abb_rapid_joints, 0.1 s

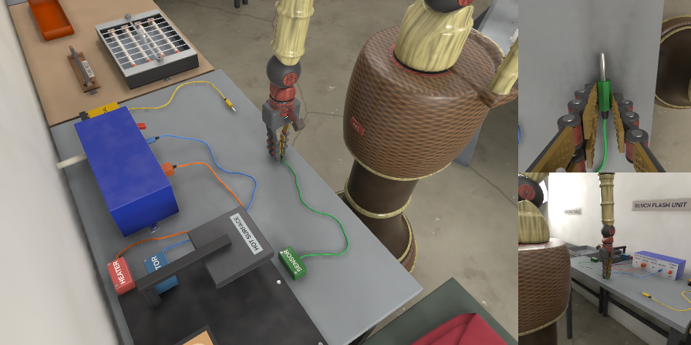R joints 7 23 42 108 -2 6 76, 434 -47 23, 1 -1 -100, -99 -15 -1, 15. Torso joints 373. Base. Camera 787 594 802, -26 -58 -77, -91 42 -1
MoveAbsJ [6.7,23.1,41.8,108.1,-1.6,6.1,76.0], vmax, fine, tool0;
g_MoveTo 15.1;
Set_torso [373.4];
Set_base [0.0,0.0,0.0];

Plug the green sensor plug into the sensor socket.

MoveAbsJ [6.6,22.2,41.4,108.7,-1.7,6.9,74.2], vmax, fine, tool0;
g_MoveTo 7.2;
Set_base [0.1,0.0,0.0];
